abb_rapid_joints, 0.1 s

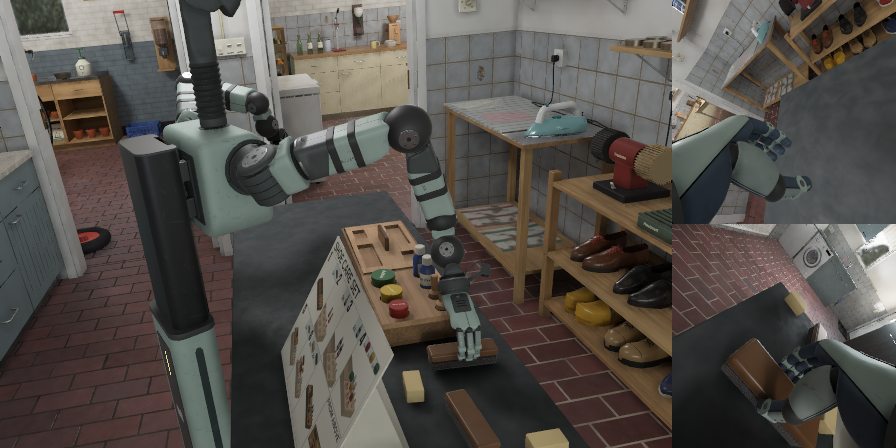R joints 118 39 -4 102 50 0 74, 319 -532 42, 0 0 -100, -44 -90 0, 37, tips 14 13 105, 18 62 105, 3 62 105, -11 62 102. L joints 148 66 33 136 65 23 -15, 423 320 203, 0 0 -100, -97 -26 0, 41, tips 13 -13 105, 17 -66 105, 3 -66 106, -10 -66 102. Torso joints 769. Base. Camera -365 -1191 728, 48 79 -39, 84 -54 -8
T_ROB_R: MoveAbsJ [118.4,38.9,-4.3,102.4,49.5,-0.1,73.7], vmax, fine, tool0;
T_ROB_R: g_MoveTo 36.5;
T_ROB_R: Set_thumb [13.8,12.9,104.6];
T_ROB_R: Set_index [17.9,62.1,105.3];
T_ROB_R: Set_middle [3.0,62.0,105.4];
T_ROB_R: Set_ring [-10.6,61.8,102.2];
T_ROB_L: MoveAbsJ [147.7,65.7,33.0,135.8,64.8,23.3,-15.1], vmax, fine, tool0;
T_ROB_L: g_MoveTo 40.6;
T_ROB_L: Set_thumb [12.7,-12.6,104.6];
T_ROB_L: Set_index [17.5,-65.6,105.2];
T_ROB_L: Set_middle [3.3,-65.9,105.6];
T_ROB_L: Set_ring [-10.3,-65.7,102.3];
Set_torso [768.7];
Set_base [0.0,0.0,0.0];

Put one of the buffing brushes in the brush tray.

T_ROB_R: MoveAbsJ [122.7,38.7,-5.8,104.5,50.7,-1.0,72.9], vmax, fine, tool0;
T_ROB_R: g_MoveTo 21.5;
T_ROB_R: Set_thumb [14.2,34.7,99.7];
T_ROB_R: Set_index [17.5,49.4,102.3];
T_ROB_R: Set_middle [3.2,54.6,103.5];
T_ROB_R: Set_ring [-9.9,58.3,101.4];
T_ROB_L: MoveAbsJ [147.8,65.8,33.0,135.8,64.8,23.4,-15.1], vmax, fine, tool0;
T_ROB_L: g_MoveTo 41.0;
T_ROB_L: Set_thumb [12.9,-12.0,104.6];
T_ROB_L: Set_index [17.3,-65.5,105.0];
T_ROB_L: Set_middle [3.3,-66.3,105.5];
T_ROB_L: Set_ring [-10.2,-65.2,102.2];
Set_base [0.0,-0.1,0.0];
